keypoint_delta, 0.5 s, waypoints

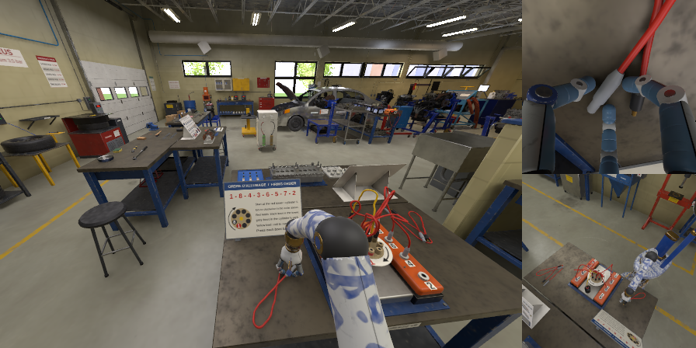R 126 736 496, -1 100 2, -71 -3 71, 37, tips 0 -27 147, 22 14 147, -23 14 147. Base. Camera 752, 0 46 89, 100 0 0

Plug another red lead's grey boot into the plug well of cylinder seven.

R495499496502499494497499502t500501500i500501500m500500500 B500500500
